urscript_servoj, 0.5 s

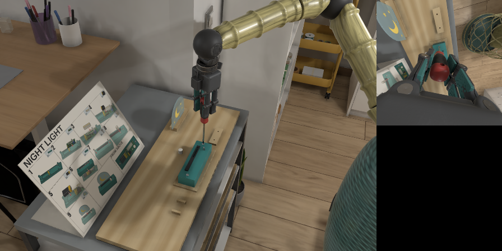R joints 130 29 69 103 -56 -83 -7, 667 -20 235, 0 1 -100, -95 31 0, 31. Torso joints 516. Camera 174 845 1026, 41 -63 -66, -84 -54 0
servoj([2.2683, 0.5080, 1.2076, 1.7937, -0.9818, -1.4556, -0.1182])
rq_move(184)
set_torso([0.516])

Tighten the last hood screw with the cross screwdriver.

servoj([2.4165, 0.4410, 1.0072, 1.8023, -0.8581, -1.3275, 0.9193])
rq_move(255)
